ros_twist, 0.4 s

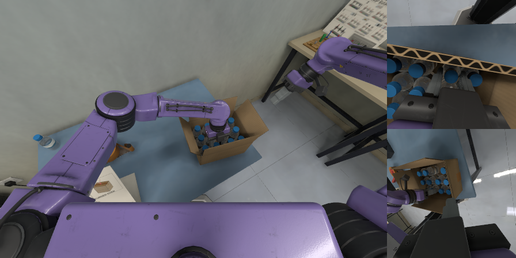R 520 -335 293, -13 46 -88, 24 -85 -48, 0. L 398 -108 116, -24 -7 -97, -28 96 0, 40. Base. Head 0 60. Camera 117 0 757, 50 0 -87, 0 -100 0

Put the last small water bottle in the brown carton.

right_twist: {linear: {x: 0.000, y: 0.000, z: 0.000}, angular: {x: 0.00, y: 0.00, z: 0.00}}
right_gripper: {position: 0.000}
left_twist: {linear: {x: 0.000, y: 0.000, z: 0.129}, angular: {x: 0.00, y: 0.00, z: 0.00}}
left_gripper: {position: 0.040}
cmd_vel: {linear: {x: 0.000, y: 0.000}, angular: {z: 0.000}}
head: {pan: 0.00, tilt: 0.00}
